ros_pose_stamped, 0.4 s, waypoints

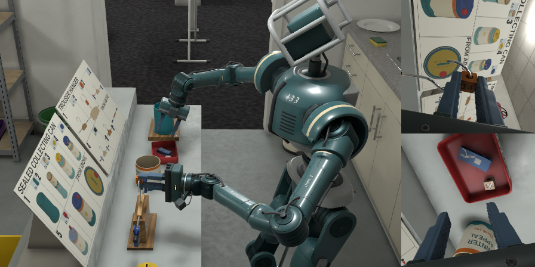R 436 -354 135, 34 0 -94, -89 31 -33, 48. L 587 61 210, 92 -40 -1, -2 -7 100, 19. Base. Camera 744 1344 1104, -22 -84 -49, -97 25 1
right_pose: {position: {x: 0.4363, y: -0.3537, z: 0.1351}, orientation: {x: -0.579, y: 0.796, z: -0.103, w: 0.142}}
right_gripper: {position: 0.0480}
left_pose: {position: {x: 0.5872, y: 0.0612, z: 0.2105}, orientation: {x: 0.608, y: 0.367, z: 0.405, w: 0.576}}
left_gripper: {position: 0.0190}
base: {forward: 0.0000, left: 0.0000, turn_left: 0.000}

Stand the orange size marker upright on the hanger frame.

right_pose: {position: {x: 0.4363, y: -0.3537, z: 0.1351}, orientation: {x: -0.579, y: 0.796, z: -0.102, w: 0.142}}
left_pose: {position: {x: 0.5842, y: 0.0490, z: 0.2082}, orientation: {x: 0.713, y: 0.199, z: 0.530, w: 0.413}}
left_gripper: {position: 0.0095}
